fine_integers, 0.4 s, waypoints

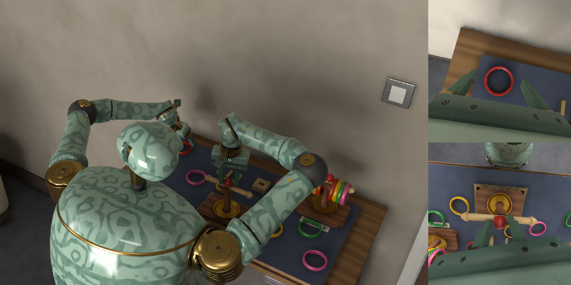R 455 -64 1022, 0 0 -100, -30 95 1, 36. L 679 260 916, 49 -1 -87, 0 -100 1, 95. Base. Camera -607 -587 2085, 70 38 -61, 50 -86 3
45533,-6416,102224,4838,-31019,-82,3591,67877,26026,91568,30296,48,8013,9524,0,0,0

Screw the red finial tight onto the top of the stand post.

45595,-6406,102170,-8214,-30301,-62,2279,67878,26019,91571,30297,47,8014,9524,9,-3,-2
